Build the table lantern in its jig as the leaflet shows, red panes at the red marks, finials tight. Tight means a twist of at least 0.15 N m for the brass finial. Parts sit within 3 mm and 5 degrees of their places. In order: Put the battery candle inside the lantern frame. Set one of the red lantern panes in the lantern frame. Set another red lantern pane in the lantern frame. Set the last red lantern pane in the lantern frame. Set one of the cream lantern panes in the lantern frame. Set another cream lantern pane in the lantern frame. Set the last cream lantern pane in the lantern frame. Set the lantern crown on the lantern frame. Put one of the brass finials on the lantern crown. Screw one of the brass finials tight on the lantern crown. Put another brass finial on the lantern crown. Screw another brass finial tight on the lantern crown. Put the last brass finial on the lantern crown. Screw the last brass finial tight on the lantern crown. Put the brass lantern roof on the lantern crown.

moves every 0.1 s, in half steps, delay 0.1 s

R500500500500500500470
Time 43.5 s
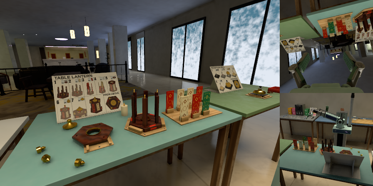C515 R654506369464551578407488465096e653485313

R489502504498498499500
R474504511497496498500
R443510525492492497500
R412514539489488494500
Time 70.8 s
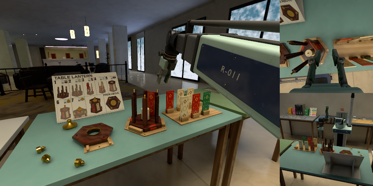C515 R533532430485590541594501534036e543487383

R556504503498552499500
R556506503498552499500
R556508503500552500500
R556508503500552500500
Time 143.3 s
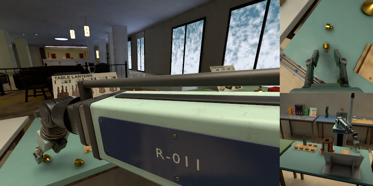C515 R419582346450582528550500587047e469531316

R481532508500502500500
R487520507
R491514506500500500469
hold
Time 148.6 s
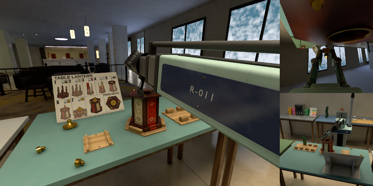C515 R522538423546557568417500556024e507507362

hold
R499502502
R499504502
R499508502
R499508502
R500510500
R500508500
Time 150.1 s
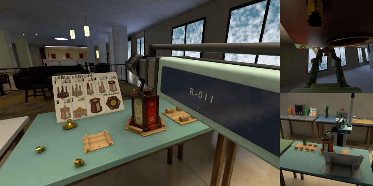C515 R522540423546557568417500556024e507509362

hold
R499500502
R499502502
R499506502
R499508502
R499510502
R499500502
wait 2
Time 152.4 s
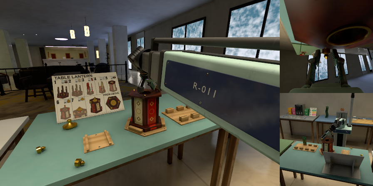C515 R523540424540571558417500556036e509504367

R500502503461500528500
R502502501461500528500
R500502503461498528500
R503504502461498525500
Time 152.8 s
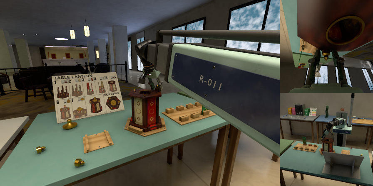C515 R523541424527587540417500556036e514497377

R502504504461500525500
R502504504461500525500
R502502504462500526500
R502502504462500526500
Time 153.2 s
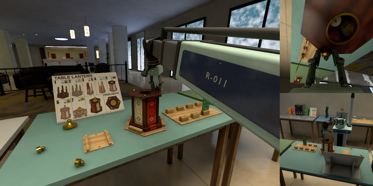C515 R523541425513597520417500556036e521492388

R503502502467500523500
R503502502474494518497
R502502501483468509500
R500500500492438504500
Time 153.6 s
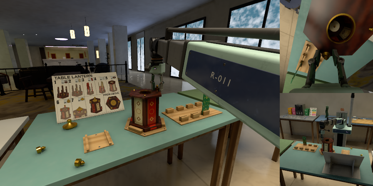C515 R524542425501600502416500554036e527490399

R500500500497416500500
R500500500499410502500
R500500500500434500500
R500500500500470500485
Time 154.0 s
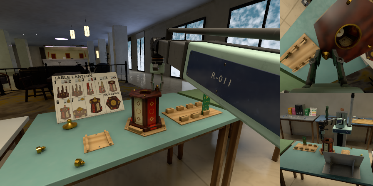C515 R524542425500600500401500513033e528490401

R500500500500532500500
R500500500500588500500
R500500500500626500500
R500500500500640500492
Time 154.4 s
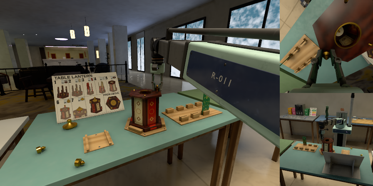C515 R524542425500600500405500532024e528490401

R500500500500644500500
R500500500500646500500
R500500500500648500500
R500500500500648500500
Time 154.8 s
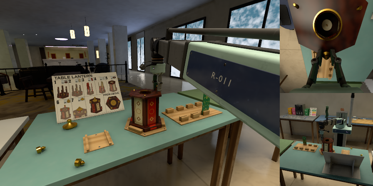C515 R524542425500600500459500591024e528490401

R500500500500648500500
R500500500500648500500
R500500500500648500500
R500498500500648500500
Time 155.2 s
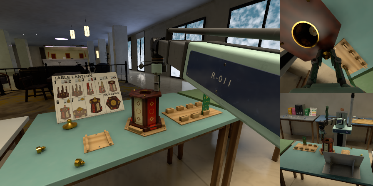C515 R524542425500600500540500592024e528490401

R500498500500648500500
R500498500500648500500
R500498500500648500500
R500498500500648500500
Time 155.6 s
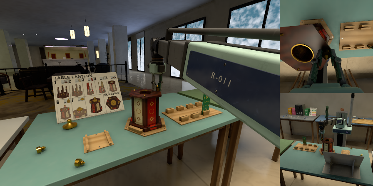C515 R524542425500600500595500531024e528490401

R500498500500648500500
R500498500500646500500
R500498500500646500500
R500498500500648500500
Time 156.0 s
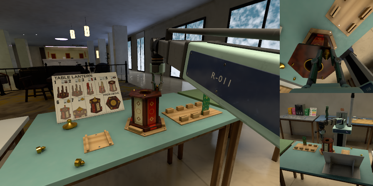C515 R524542425500600500587500451024e528490401

R500498500500648500500
R500498500500648500500
R500498500500648500500
R500498500500648500500
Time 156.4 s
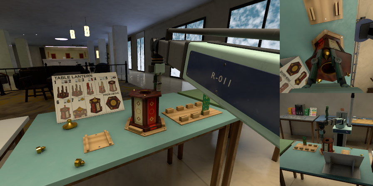C515 R524542425500600500522500402024e528490402

R500498500500648500500
R500498500500648500500
R500498500500648500500
R500498500500640500500
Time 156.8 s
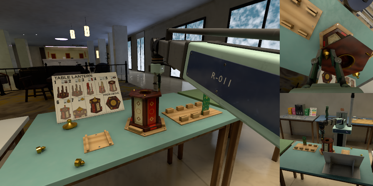C515 R524542425500600500442500419024e528490402

R500498500500600500500
R500498500500556500500
hold
hold
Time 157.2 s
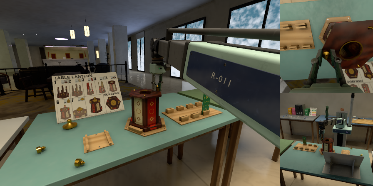C515 R524542425500600500408500460024e528490401

hold
hold
R500498500500454500510
R500498500500406500509
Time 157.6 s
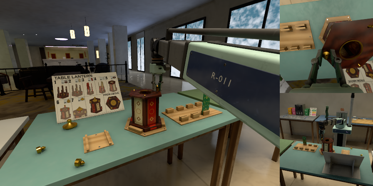C515 R524542425500600500408500461024e528490401

R500498500500370500500
R498498499500358500500
R498500499500354500500
R500500500500354500500
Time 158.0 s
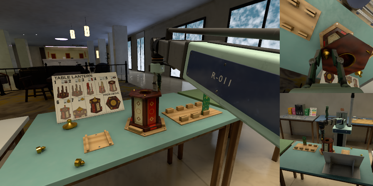C515 R524542425500600500455500411033e528490402

R500500500500354500500
R500500500500352500500
R500500500500352500500
R500500500500352500500
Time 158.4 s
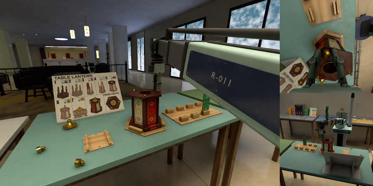C515 R524542425500600500536500407033e528490401

R500500500500352500500
R500500500500352500500
R500500500500352500500
R500500500500354500500
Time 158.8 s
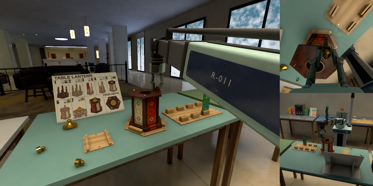C515 R524542425500600500594500465033e528490401

R500500500500354500500
R500500500500354500500
R500500500500352500500
R500500500500352500500
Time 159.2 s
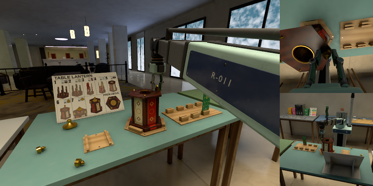C515 R524542425500600500593500536033e528490401

R500500500500352500500
R500500500500352500500
R500500500500352500500
R500500500500352500500
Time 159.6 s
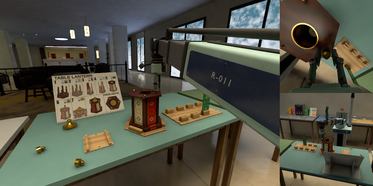C515 R524542425500600500526500597033e528490401

R500500500500354500500
R500500500500354500500
R500500500500352500500
R500500500500352500500
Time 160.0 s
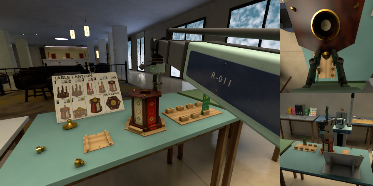C515 R524542425500600500446500584033e528490402

R500500500500352500500
R500500500500360500500
R500500500500400500500
R500500500500452500485
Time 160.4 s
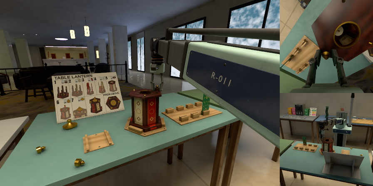C515 R524542425500600500402500518033e528490402

R500500500502524501500
R500500500502584501500
R500500500500624500500
R500500500500640500500
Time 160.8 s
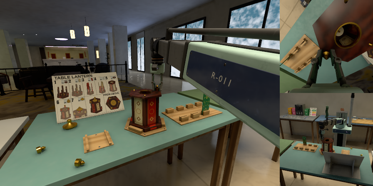C515 R524542425500600500405500532024e528490401

R500500500500646500500
R500500500500648500492
R500500500500648500500
R500500500500648500500
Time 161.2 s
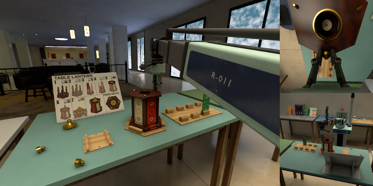C515 R524542425500600500459500591024e528490401

R500500500500646500500
R500498500500648500500
R500498500500648500500
R500498500500648500500
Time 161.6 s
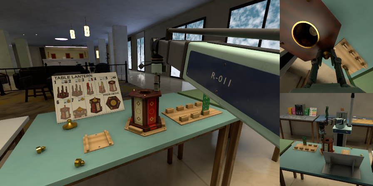C515 R524542425500600500540500592024e528490401

R500498500500648500500
R500498500500648500500
R500498500500648500500
R500498500500646500500
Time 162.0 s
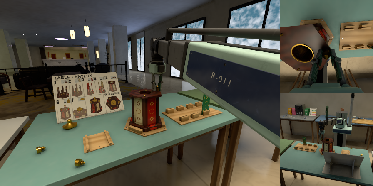C515 R524542426500600500595500531024e528490401

R500498500500646500500
R500498500500648500500
R500498500500648500500
R500498500500648500500
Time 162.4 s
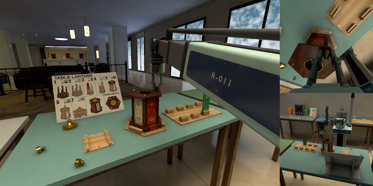C515 R524542426500600500587500451024e528490402

R500498500500648500500
R500498500500648500500
R498498499500648500500
R498498499500648500500
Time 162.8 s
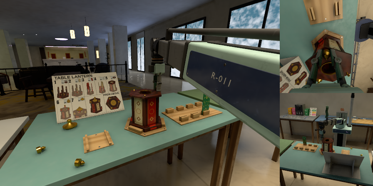C515 R524542425500600500522500402024e528490402

R498498499500648500500
R500498500500646500500
R500498500500646500500
R500498500500640500500
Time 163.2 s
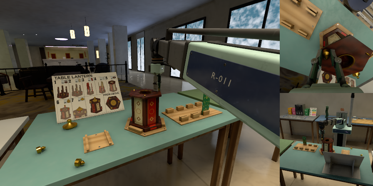C515 R524542425500600500442500418024e528490401

R500498500500602500500
hold
R500498500500522500500
hold
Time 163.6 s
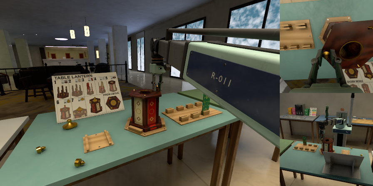C515 R524542425500600500409500460024e528490401

hold
hold
R500498500500454500510
R500498500500408500509
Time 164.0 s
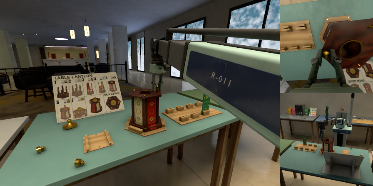C515 R524542425500600500408500460024e528490401

R500498500500370500500
R500498500500358500500
R500500500500354500500
R500500500500354500500
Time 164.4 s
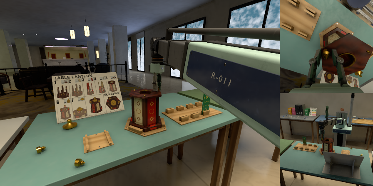C515 R524542426500600500455500411033e528490402

R500500500500352500500
R500500500500352500500
R500500500500352500500
R500500500500352500500
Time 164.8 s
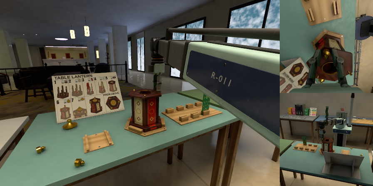C515 R524542426500600500536500407033e528490402

R500500500500352500500
R500500500500354500500
R500500500500354500500
R500500500500352500500
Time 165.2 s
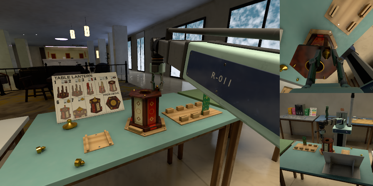C515 R524542426500600500593500464033e528490401

R500500500500352500500
R500500500500352500500
R500500500500352500500
R500500500500352500500
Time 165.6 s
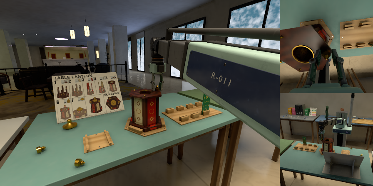C515 R524542426500600500589500545033e528490401

R500500500500354500500
R500500500500354500500
R500500500500354500500
R500500500500352500500
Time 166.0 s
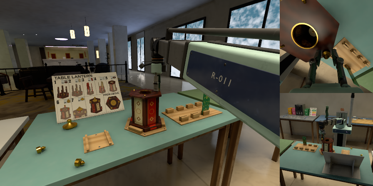C515 R524542426500600500536500593033e528490402

R500500500500352500500
R500500500500352500500
R500500500502352501500
R498500499502352501500
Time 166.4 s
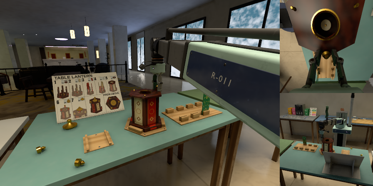C515 R524542426500600500446500584033e528490402

R500500500500352500500
R500500500500360500500
R500500500500400500500
R500500500500452500485
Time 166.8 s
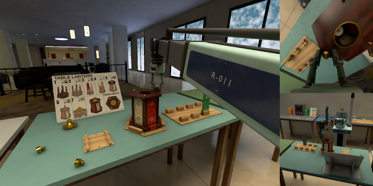C515 R524542426500600500402500518033e528490402

R500500500500524500500
R500500500500584500500
R500500500500624500500
R500500500500640500500
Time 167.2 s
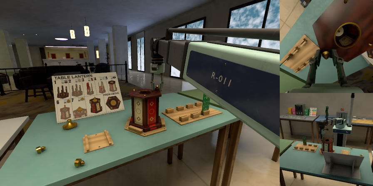C515 R524542425500600500405500532033e528490402

R500500500500646500500
R500500500500646500500
R500500500500648500500
R500500500500648500493
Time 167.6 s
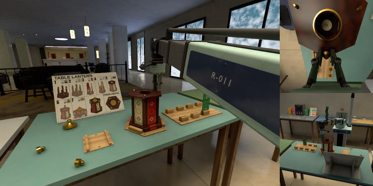C515 R524542425500600500459500591024e528490401

R500500500500648500500
R500500500500648500500
R500500500500648500500
R500500500500648500500
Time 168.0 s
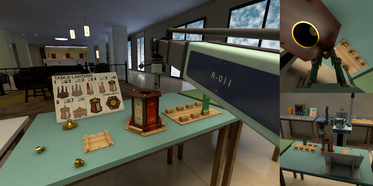C515 R524542426500600500540500592024e528490401

R500500500500648500500
R500500500500646500500
R500500500500646500500
R500500500500648500500
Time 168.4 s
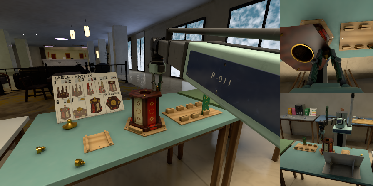C515 R524542426500600500595500532024e528490401

R500498500500648500500
R500498500500648500500
R498498499500648500500
R498498499500648500500
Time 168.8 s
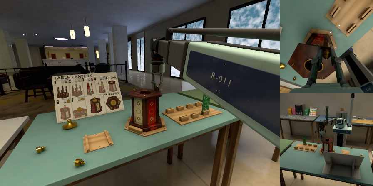C515 R524542426500600500587500451024e528490401

R498498499500648500500
R498498499500648500500
R500498500500648500500
R500498500500646500500
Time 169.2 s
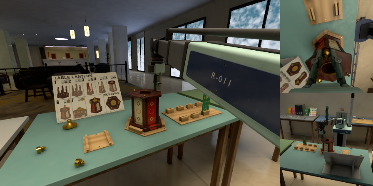C515 R524542426500600500521500402024e528490401

R498498499500646500500
R498498499500648500500
R498498499500648500500
R498498499500640500500
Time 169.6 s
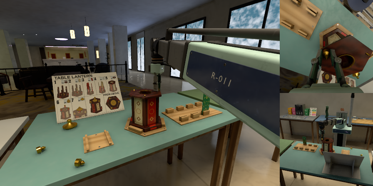C515 R524542425500600500442500418024e528490402

R500498500500602500500
hold
hold
hold
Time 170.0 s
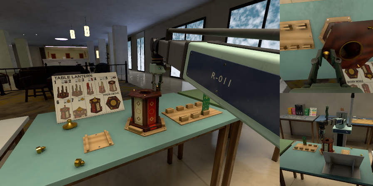C515 R524542425500600500408500460024e528490402

hold
hold
R500498500500454500510
R500498500500408500509
R500498500500372500500
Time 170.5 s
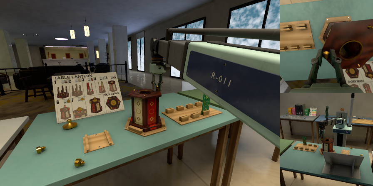C515 R524542425500600500410500456024e528490402

R500498500500358500500
R500500500500354500500
R500500500500352500500
R500500500500352500500
